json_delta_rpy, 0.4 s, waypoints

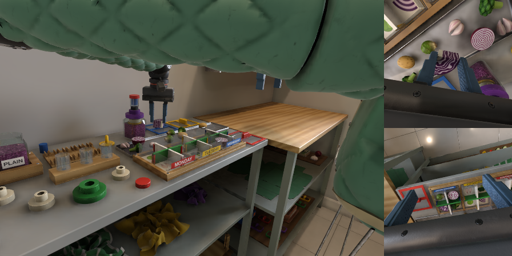R 410 -60 1109, 0 0 -100, 0 100 0, 110. L 761 86 943, 0 0 -100, 73 68 0, 35. Base. Camera 112 603 1164, 65 -71 -29, -72 -69 6

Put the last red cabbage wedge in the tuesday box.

{"right": {"position": {"x": 0.0, "y": 0.1, "z": 0.1}, "rotation": {"roll": 0.1, "pitch": 0.0, "yaw": 0.0}}, "left": {"position": {"x": -78.1, "y": -8.7, "z": 7.9}, "rotation": {"roll": 0.2, "pitch": 0.4, "yaw": -28.0}, "grip": 0.30}, "base": {"forward": 0.0, "left": 0.1, "turn_left": 0.0}}
